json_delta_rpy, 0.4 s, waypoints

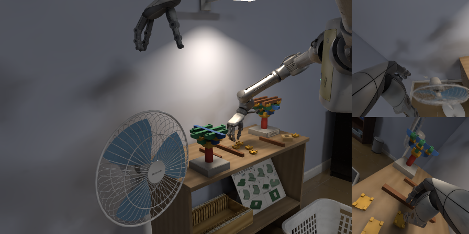R 498 -528 73, 1 2 -100, 58 81 2, 24, tips 15 30 134, 25 71 136, 7 71 135, -11 43 71. L 600 268 630, 0 0 -100, -100 0 0, 104, tips 9 10 133, 25 -112 135, 6 -113 135, -11 -113 131. Base. Camera 272 1029 629, 35 -90 -26, -94 -35 -5

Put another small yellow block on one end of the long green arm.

{"right": {"position": {"x": -4.1, "y": -15.7, "z": -26.1}, "rotation": {"roll": -0.7, "pitch": -0.1, "yaw": 0.0}, "grip": 0.23, "thumb": {"thumb_x": 0.1, "thumb_y": -0.2, "thumb_z": -0.1}, "index": {"index_x": 0.0, "index_y": 0.1, "index_z": 0.0}, "middle": {"middle_x": 0.0, "middle_y": -0.4, "middle_z": 0.0}, "ring": {"ring_x": 0.0, "ring_y": 0.3, "ring_z": -0.4}}, "left": {"position": {"x": -0.1, "y": 0.3, "z": -0.5}, "rotation": {"roll": -0.1, "pitch": 0.1, "yaw": 0.0}}}
